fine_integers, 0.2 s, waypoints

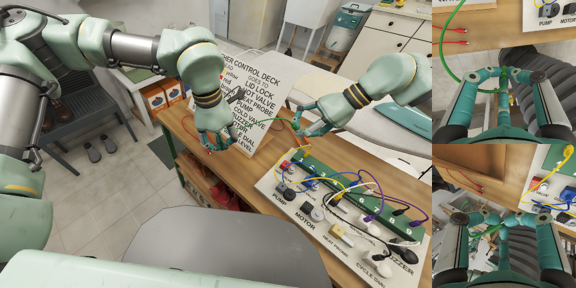R 490 -195 1013, 0 55 -83, -88 -40 -27, 9, tips 0 -15 132, 8 4 131, -12 7 132. L 404 31 1028, 0 -18 -98, -27 -95 18, 7, tips 0 13 146, 10 -7 145, -7 -5 145. Base. Camera 102 8 1406, 62 7 -78, 12 -99 0
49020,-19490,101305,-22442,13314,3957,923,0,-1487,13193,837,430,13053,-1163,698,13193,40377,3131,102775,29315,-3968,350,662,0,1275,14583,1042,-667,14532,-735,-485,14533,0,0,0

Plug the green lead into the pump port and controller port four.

47457,-12081,101483,-21316,12360,4771,0,0,-983,12889,819,367,13051,-728,-58,12690,38402,9016,103749,30579,-5103,117,2153,0,-1153,13072,-1818,1036,12129,2043,1169,12041,1,9,-2
